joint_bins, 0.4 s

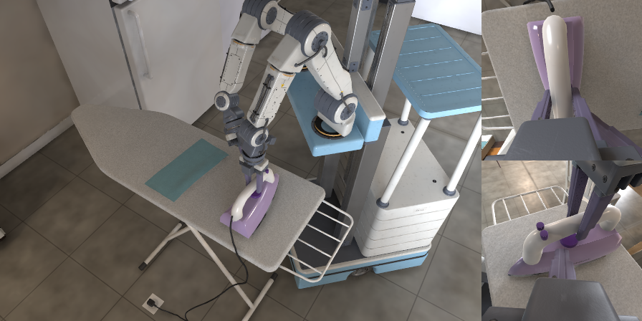R joints -38 43 109 84 42 -141, 563 245 1003, -19 71 -68, 97 26 1, 0. L joints 24 21 132 0 27 20, 569 311 1002, 0 0 -100, 68 -73 0, 29. Torso joints 793. Camera 731 1100 2035, -10 -66 -75, -98 19 -3

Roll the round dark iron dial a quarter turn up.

127 135 118 125 128 132 0 128 128 128 128 128 128 0 128
